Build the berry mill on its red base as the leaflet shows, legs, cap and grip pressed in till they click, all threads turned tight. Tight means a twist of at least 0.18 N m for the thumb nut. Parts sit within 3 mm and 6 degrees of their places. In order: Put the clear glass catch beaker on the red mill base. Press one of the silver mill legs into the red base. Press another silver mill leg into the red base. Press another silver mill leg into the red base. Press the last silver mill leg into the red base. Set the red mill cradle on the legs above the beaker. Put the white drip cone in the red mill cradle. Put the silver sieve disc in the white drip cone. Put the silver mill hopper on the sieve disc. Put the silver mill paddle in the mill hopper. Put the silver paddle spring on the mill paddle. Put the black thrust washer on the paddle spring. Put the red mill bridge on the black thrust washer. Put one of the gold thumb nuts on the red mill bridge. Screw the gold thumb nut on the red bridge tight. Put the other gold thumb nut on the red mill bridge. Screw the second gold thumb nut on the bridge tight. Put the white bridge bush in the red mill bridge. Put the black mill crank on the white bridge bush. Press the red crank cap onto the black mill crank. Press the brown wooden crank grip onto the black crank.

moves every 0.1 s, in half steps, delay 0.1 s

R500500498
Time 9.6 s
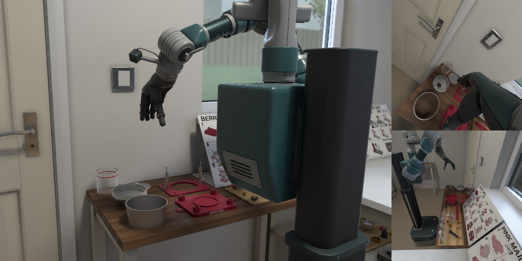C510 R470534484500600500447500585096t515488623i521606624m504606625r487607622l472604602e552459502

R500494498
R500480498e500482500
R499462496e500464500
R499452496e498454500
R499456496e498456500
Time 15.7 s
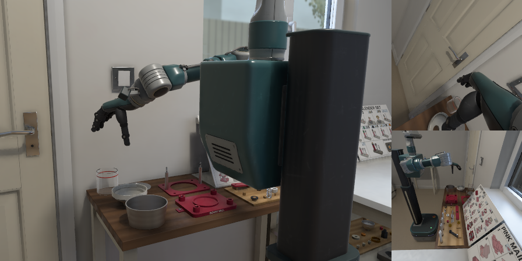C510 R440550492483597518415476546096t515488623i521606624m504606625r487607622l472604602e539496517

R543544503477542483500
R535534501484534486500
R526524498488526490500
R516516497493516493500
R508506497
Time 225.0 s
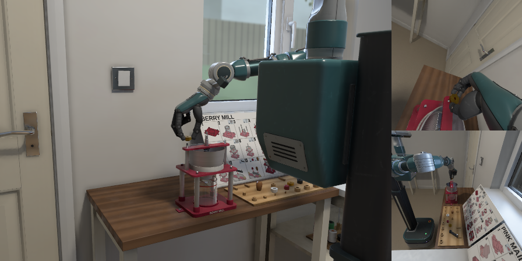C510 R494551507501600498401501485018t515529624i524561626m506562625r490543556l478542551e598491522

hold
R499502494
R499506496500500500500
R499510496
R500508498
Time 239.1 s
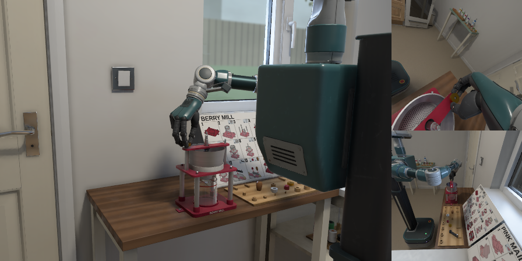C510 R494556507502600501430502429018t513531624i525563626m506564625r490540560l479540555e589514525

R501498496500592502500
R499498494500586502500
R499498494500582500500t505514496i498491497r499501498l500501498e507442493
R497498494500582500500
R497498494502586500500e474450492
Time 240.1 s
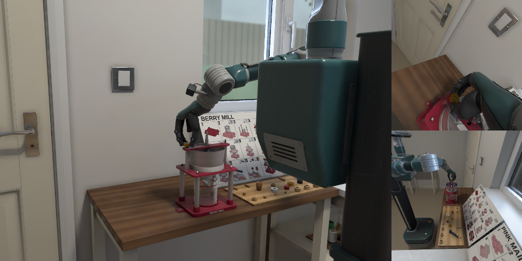C510 R495556507500600500432500573018t514530624i525563625m506563625r490543556l478541551e587492522

R495498497500614498500
R495498497502614498500e399502465
R495500497502614498500e406488456
R495500497502610498500e413468447
R495498497502578498500e441472459
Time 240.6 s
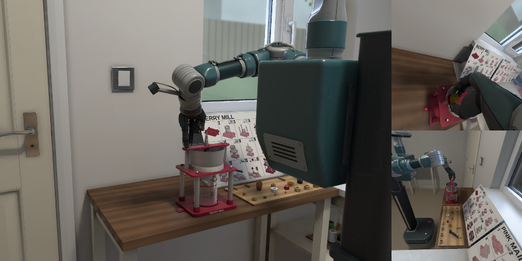C510 R494556507500600500523500597018t514530624i524563625m506563625r490543556l478541551e562490514

R497498496500538498500
hold
hold
hold
Rt503509498i498495499m500496499
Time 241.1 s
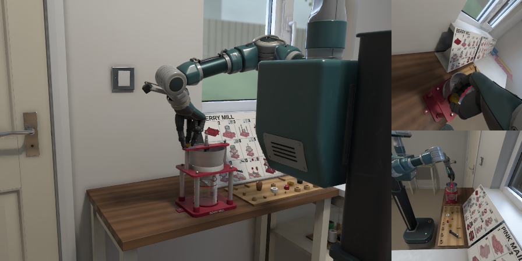C510 R494555507501600500555499583018t514530624i525563625m506563625r490543556l478541551e555486509

Rt500501500i500499500m500499500
R497498496t500499500i500501500m500501500
Rt500498500i500501500m500501500
Rt500498500i500502500m500502500
Rt500497500i500502500m500502500
Rt501495500i500505499m500505499r500498502l500499501
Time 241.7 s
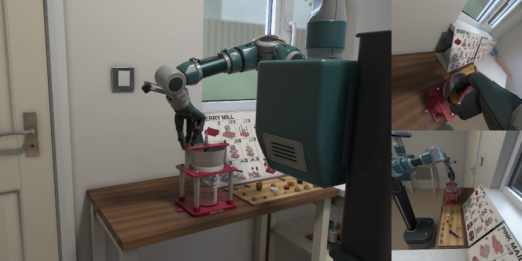C510 R494555507501600500555499583023t514528624i525565626m506566626r490543556l478541551e555486509

Rm500505499r500499504l500499503
Ri499503500r500498507l501497504
Rm500501500r500499506l501499506
R500500498502484500500r500500504l500500504
R500500498500444500500r500500502l500500503
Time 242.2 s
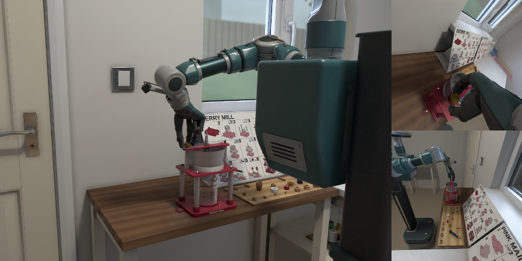C510 R493555507501600500555499583032t514524624i524570625m506572625r490541562l479539555e555486509

R502500498500406502500r500500502l500500502e561480525
R504498497500390502500
R506498497500388502500r500500502
R502498498500388500500r500499501e599502535
R502498498500386500500
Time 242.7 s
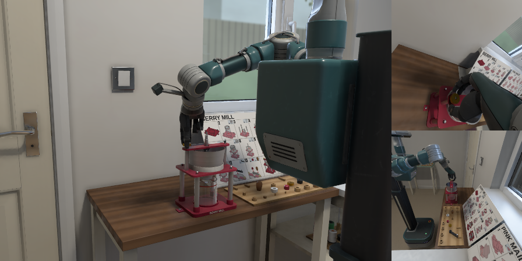C510 R494556507501600500486500599032t514523624i524570626m506571625r490541565l478539559e570483515

R502498498500386502500e603516526
R502500498500390502500
R502498498500402502500e575510510
R500500498498412502500
R498498498498418502500
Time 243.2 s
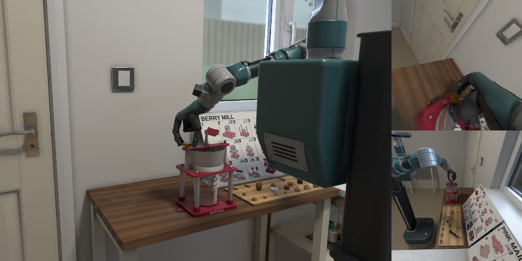C510 R495556507502600501411501546032t514523624i524570626m506571625r490540566l478539559e592486521

R498498500498422502500
R498498502500424502500e512558514
R498500500500422500500e503596520
R500500500500414500500e485628519
R500500500500406498500e461616510
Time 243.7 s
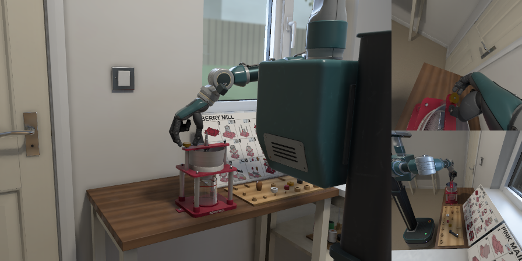C510 R494556507501600501402501479032t514523624i524570626m506571625r490540566l478539559e598498524

R498502500500398498500
R495502497500390500500
R495498497500386500500e402512485
R497500496500398500500
R497498496502438498500
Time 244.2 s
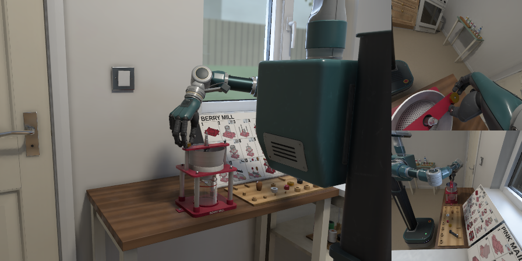C510 R494556507501600500455500411032t514523624i524570626m506571625r490540566l478539559e581516523

hold
hold
hold
hold
hold
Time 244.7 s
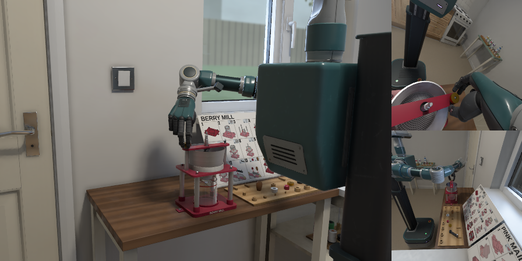C510 R494556507502600501481501402032t514523624i524570626m506571625r490540566l478539559e574515522

hold
R497500496
hold
hold
R500500498
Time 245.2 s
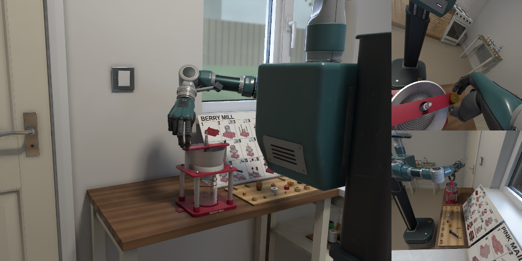C510 R494556507502600501481501402032t514523624i524570626m506571625r490540566l478539559e573515522

hold
Rt501501500i500498500
Rt501507500i500493500m500494500
Rt500511500i500492500m500489500
Rt500507500i500494500
Rt500504500i500500499m500495500
Rt501503499i499496499m500499499
Rt501509497i499493498m500497498r500501498l501500499
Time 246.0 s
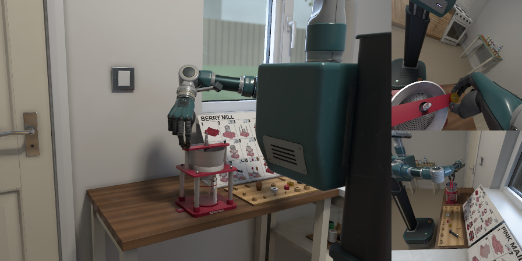C510 R494556507502600501481501402020t515530625i524566626m506564626r490540566l478539559e573515522

Rt501514496i499490498m500494497r500500497l501500497
Rt501513496
R500498498500530500500t501513496i498490497m500493497r500500497
R502500498500574502500r500500497l500500498
R504500497502604502500l500500498e598492519
R504498497502612502500t502514496r500500497l500501498
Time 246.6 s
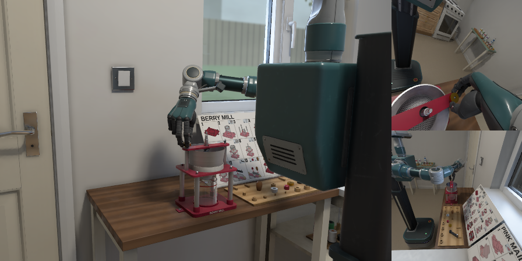C510 R494556507502600501460502409018t515531624i524564626m506563625r490540562l479539556e580516523

R501498496500606502500e584462507
R501498496498598502500r500501497l500501498e561446500
R501498494500592502500
R499498494500588502500
R499498494500584502500i499491498r499501499l500501498e505438491
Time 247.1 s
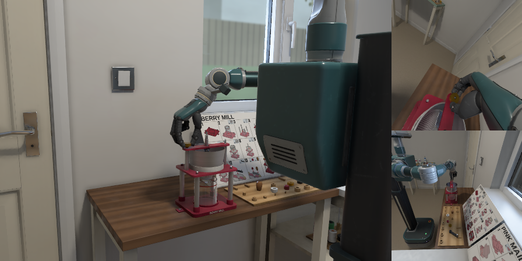C510 R494556507502600500403502474018t514531624i524564626m506564625r490541558l479541553e598505525

R499498494500584500500
R497498494502588500500
R497500494502592500500t503514496r500501499e452468491
R495498495502600500500
R495498495502608498500e408472482
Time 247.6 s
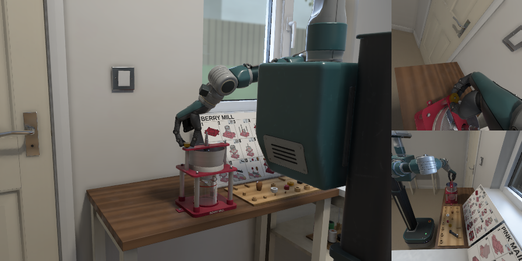C510 R494556507501600500412501548018t514531624i524564626m506564625r490542557l478542551e594494523

R493500495502612498500
R493498497502612500500e394484470
R493498497502614500500
R495500497502614498500t506515496r500501499e401504465
R495500497499614496500e406492456
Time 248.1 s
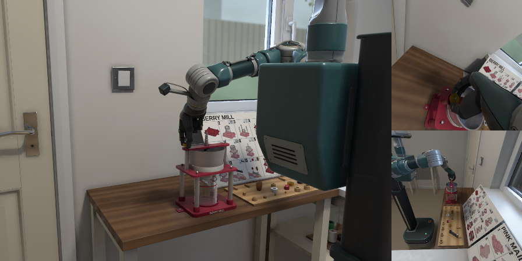C510 R494556507499600500488500599018t513530624i524563626m506563625r490542556l478542551e570490517

R495500497499606496500e419468448
R495498495502570498500
Re476486479
hold
hold
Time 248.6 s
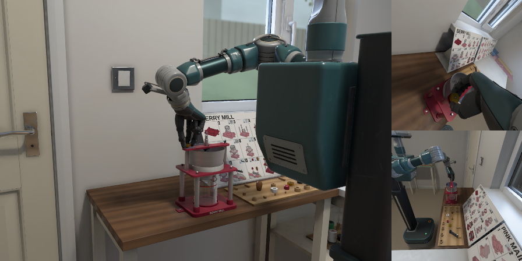C510 R494556507500600501555499584018t514531624i524564626m506564625r490543556l478542551e555486508

hold
Rt503507498i499495499m500496499
Rt499500500i500499500m500499500
R496498499500500500500t500499500i500501500m500501500
Rt500498500i500502500m500502500
Rt501498500i500502500m500502500
Rt501497500i500503500m500502500
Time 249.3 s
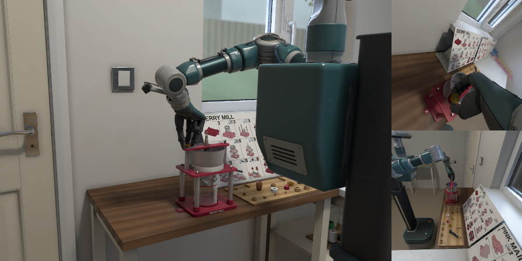C510 R493556507500600501555499584022t514529624i525565626m506566626r490543556l478542551e555485508

R499500496t501495500i500506499m500506499r500499504l500499503
Ri499504499m500506499
Rt500497500m500503500r500498507l501498506
Rm500499500l500499503
R502498498500478500500t500499500r500500504
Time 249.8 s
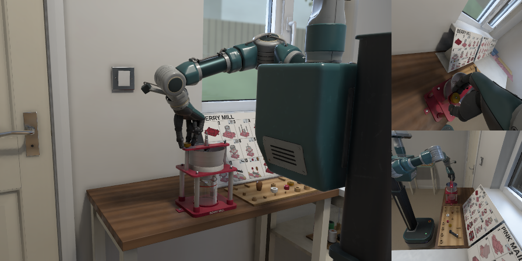C510 R493556507500600500555499584033t515524624i524571625m506573625r490542560l478540554e555485508

R502498498500436500500r500500502l500500502
R502498498500402500500r500500502e565478526
R504498497500388500500
R504500497500388502500r500500502l501500502
R502500498500388502500r500499501e601506537
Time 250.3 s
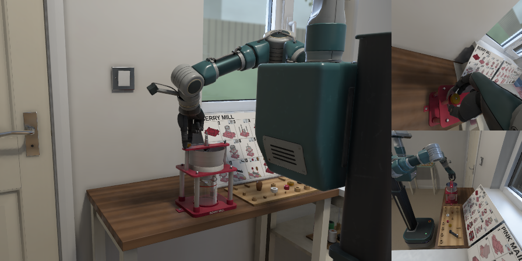C510 R493556507501600500501500600033t515523624i524571625m506571625r490541565l478539558e566482512

R502500498500388502500
R502498498500386500500e604520528
R504500497500392500500
R502500500500404502500e571514511
R500500500498414502500
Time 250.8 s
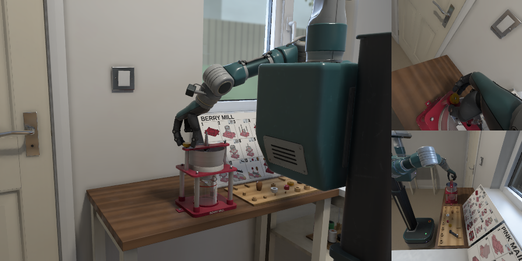C510 R494556507502600501418501557033t515523624i524571625m506571625r490540566l479539559e590486520

R498498500498420502500
R498500500498424500500
R498500500500426500500e511570518
R498500500500420500500e500610522
R500500500500412500500e479628518
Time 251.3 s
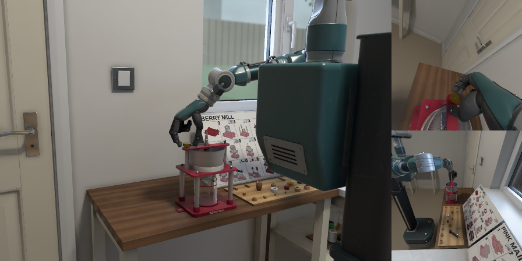C510 R494556507502600501400502490033t515523624i524571625m506571625r490540566l479539559e597494523

R500502502500404500500
R498500498500396500500
R495498497500390498500
R495500495500386498500
R497500496500404500500
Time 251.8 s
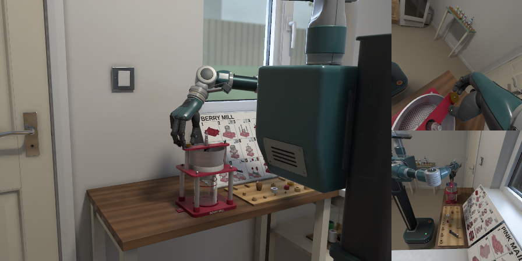C510 R494556507501600501441501419033t515523624i524571625m506571625r490540566l479539559e585515524

R497500496500446500500
hold
hold
hold
hold
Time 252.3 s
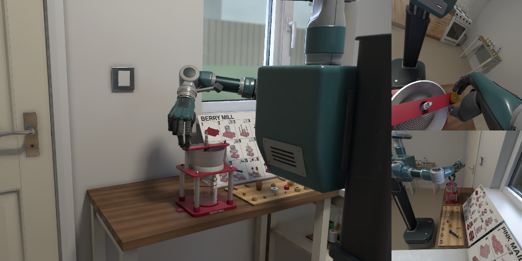C510 R494556507501600500481500402033t515523624i524571625m506571625r490540566l479539559e574517522

hold
hold
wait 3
R502498498
hold
hold
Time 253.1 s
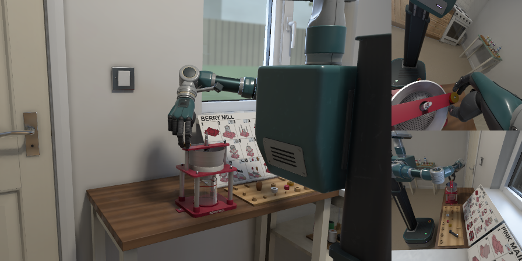C510 R494556507501600501481501402033t515523624i524571625m506571625r490540566l479539559e574517522

hold
R501500496t500502500i500498500m500498500
R503498495502506500500t500508500i500492500m500493500
R503498495502544500500t500508500i500491500m500491500
R502498498502584500500t500505499i500498500m500498500e576498516
R504500499500608500500t501508498i499498499m500498499r500500498l500500498
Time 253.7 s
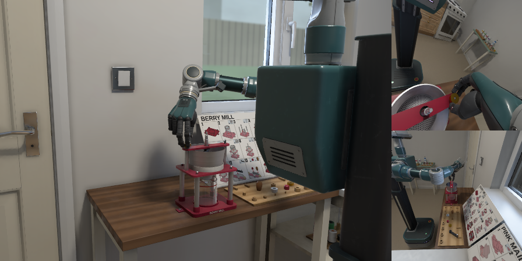C510 R494556507502600501463502407021t515529625i524564626m506565625r490540566l479539559e577517523

R502500500500612502500t502512496i499496498m500496497r500500497e595478511
R499500496501606504500t502510497i499494498m500493497l501500497e576456504
R497500496500596502500t501510497i499492498m500491497r500500497
R497498496500590502500m500492498r500500497l501501498e538442496
R497498496500586502500m500493498l500500498
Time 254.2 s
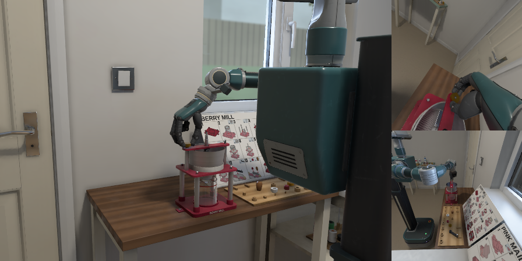C510 R495556507502600500404502471019t515532623i524565625m506565625r490540562l479539556e597509525

R499498496500584502500r500500497l500500498e503440491
R499500496500586500500
R497500496500590500500r500501497l500500498
R497500494500594500500e448470492
R497500494500602500500
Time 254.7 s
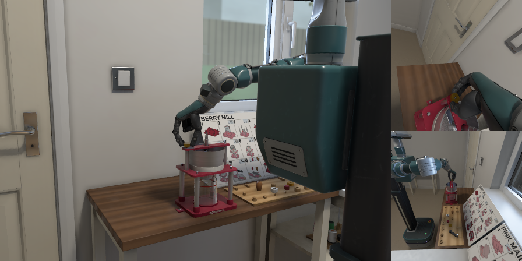C510 R494556507501600500411501545019t515531624i524564625m506565625r491540558l479540553e595497523

R495500497500610500500i499494498r499501499l500501499e406474481
R495500497500614500500
R495500497502614500500e394486470
R497500496502614498500t502512497i499495499r500501499l500501499
R497500496500614498500e405498462
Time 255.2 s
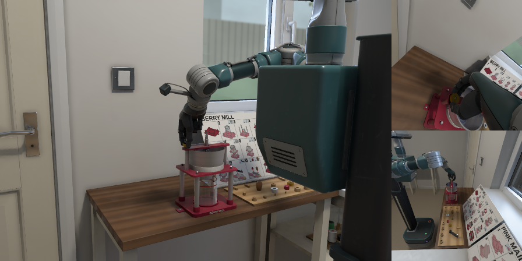C510 R494556507500600501484499599019t514531624i524563625m506565625r490541557l478541552e574491518

R497502496498614498500e413476451
R499500496500596498500r500502499e429466451
R499500494500556498500
hold
R501500496498504500500
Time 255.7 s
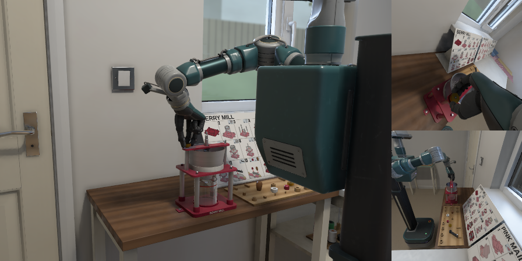C510 R494556507501600501555499584019t515532624i524564625m506566625r490543556l478542551e555487508

R499500496
hold
Rt501509498m500494498
Rt501504499i500498499m500497499
Rt500499500i500501500m500501500
Rt500499500i500501500
Rt500498500i500502500m500502500
Rt500497500i500502500m500502500
Rt500496500i500504500m500504500
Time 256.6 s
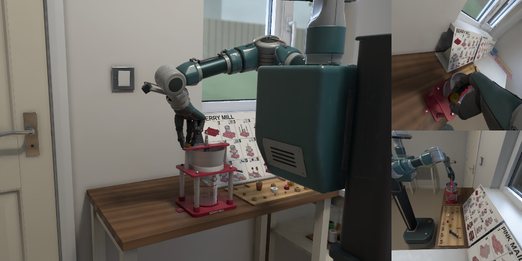C510 R493556507500600501555499583023t515530624i524567625m506568625r490543556l478542551e555487508

hold
Rt500497500m500501500r500499501l500499501
Rt500497500r500499502l500499504
R500498498500496500500i499500500r500498506l500499503
R500498498500464500500r500499504l501498506
R502500498500424500500r500498506l500500503e548482519
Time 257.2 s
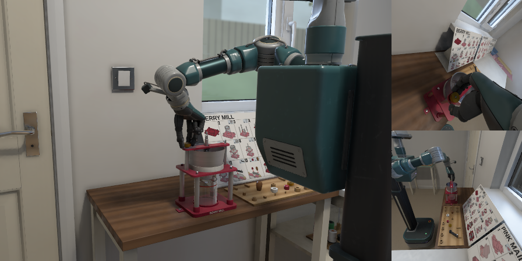C510 R493556506500600500555499584031t515525624i524571625m506570625r490542558l478540554e555487508

R504500497500396500500r500499505l500500503
R504498497500388500500l500500502
R502498498500388502500l501499502e595498536
R502498498500388502500r500500501l501500501
R502498498500386502500t500499501l501500501e606516532
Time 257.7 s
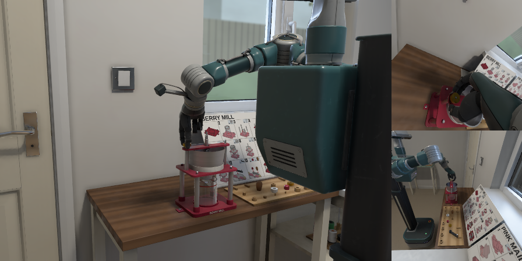C510 R494556507501600500476500597032t515524624i523571625m506570625r490540565l478539559e572484515

R502498498500386502500
R502498500500396502500e586524519
R502500498498406500500e564514510
R500500498498412500500
R498498500498418502500
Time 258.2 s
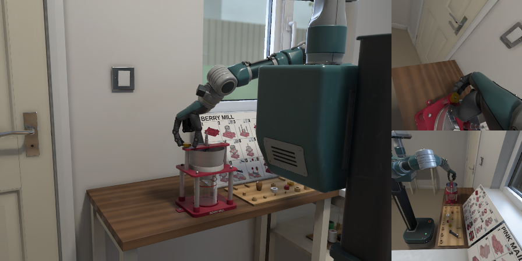C510 R495556507502600501408501539033t515523625i523571625m506570625r490540566l479539559e594488521

R498498502498422502500
R498498502500420502500e505590519
R498500500500414500500e487622520
R500502500500408498500e468624513
R500500498500400498500
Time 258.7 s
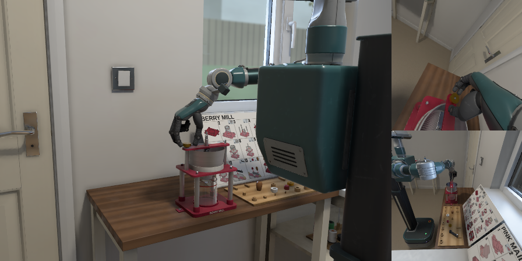C510 R495556507501600501405502469033t515523625i523571625m506570625r490540566l479539559e597505524

R500500498500392500500
R497498496500388500500
R497498496500392498500
R497498496500426498500e424498484
R499500496500466498500
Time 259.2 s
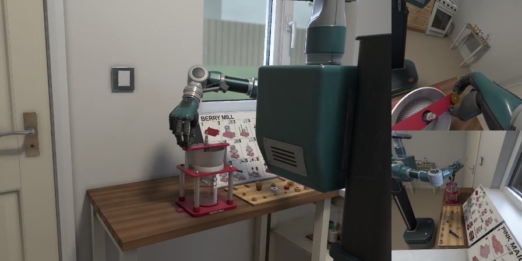C510 R494556507501600501467501406033t515523625i523571625m506570625r490540566l479539559e578518523

hold
R502498498502500500500
hold
hold
hold
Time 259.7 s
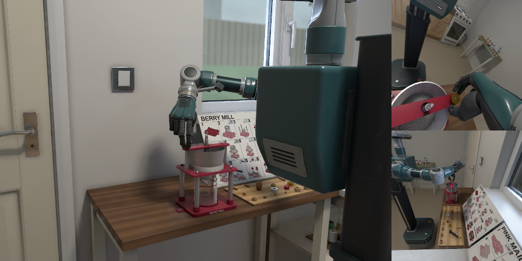C510 R495556507501600500481501402033t515523625i523571625m506570625r490540566l479539559e574517522

Rt500504500i500497500m500498500
Rt500507500i500492500m500492500
Ri500489500m500489500
Rt500506500i500494500m500495500
Rt500501499i500499499m500498499
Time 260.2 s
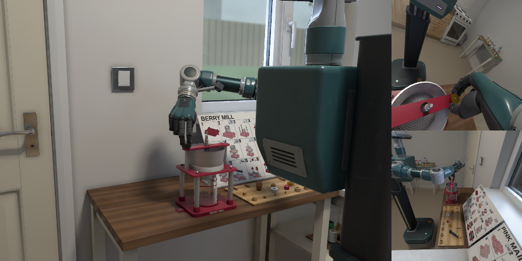C510 R494556507502600501481501402021t515528625i524563626m506565626r490540566l479539559e574517522

Rt501507498i500498499m500497498
Rt501512496i499495498m500494497r500500497l500500497
Rt501515496i499492498m500492497
R500498498500504500500r500500497
R500500498502540500500m499491497r500500497l501501498
R500500498502580500500t500509498i499496499m499493498r500500497l501501498e577494516
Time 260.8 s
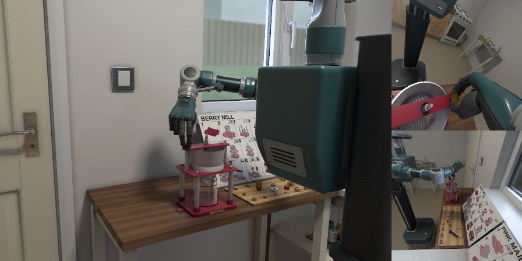C510 R494556507502600501480501402018t515531624i524562625m507565626r490540563l479539557e574517522

R502500498502606502500i499495499l501501498
R500500498500612502500t501511497m500492497r500500497l500500498
R500500498500606502500t501512496i499493498l500500498e580466506
R500500498500598502500t501513496m500491496r500501497l500500498e561446500
R500500498500592502500l500501498
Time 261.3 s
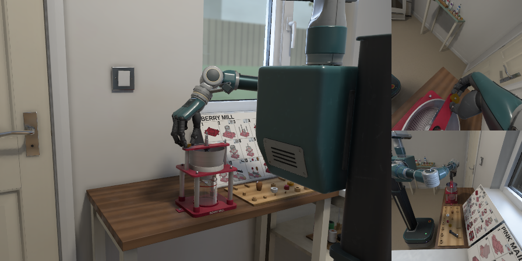C510 R495556507502600501415502448018t515531624i524563626m506565626r490540559l479540554e594513525

R500500498500588502500
R499500496500584500500r499501499e501442492
R499500496500586500500
R499500496502588500500
R497500496502592500500r500501499l500501499e448470492
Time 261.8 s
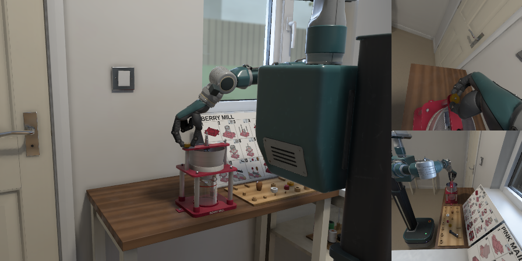C510 R494556507501600500402501521018t515531624i524562625m507565625r490542557l479541552e598499523

R497500496500602500500
R497500496500610500500t501512497r500501499e410468482
R497500496500614498500m499492497
R497500496502614498500t501513496m499491497
R497500496500612498500r500501500e398498468
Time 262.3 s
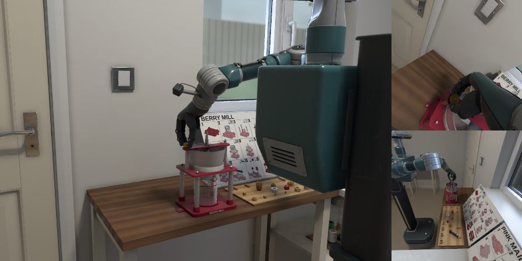C510 R494556507500600500455500589018t515530624i524562625m506565625r490542556l478542551e579492520

R499502496500612498500e403492461
R499502494500612498500e409476452
R499502494502600498500e425462447
R499500494500560498500
R499500496500524500500
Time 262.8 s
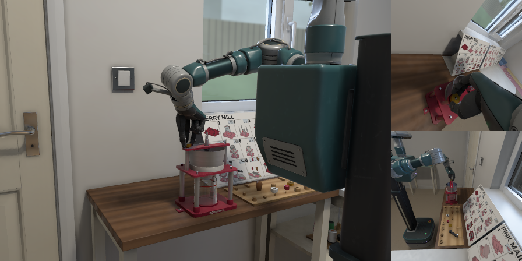C510 R494556507501600501547499588018t515531624i524562625m506565625r490543556l478542551e557487510

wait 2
Rt501511497m500492497
Rt500505499i499497499m500496499
Rt500499500i500501500m500501500
R499500496498498500500t500499500
Rt500498500i500502500m500502500
